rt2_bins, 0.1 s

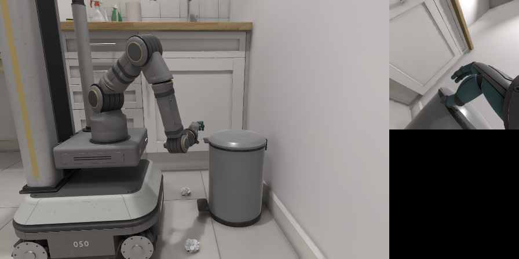R 408 61 383, 37 72 -59, 27 52 81, 46, tips 13 10 105, 18 69 105, 3 69 105. Camera 328 -873 638, 6 97 -24, 100 -7 -1

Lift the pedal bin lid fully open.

0 129 128 127 129 127 129 109 128 128 128 128 128 128 128 128 128
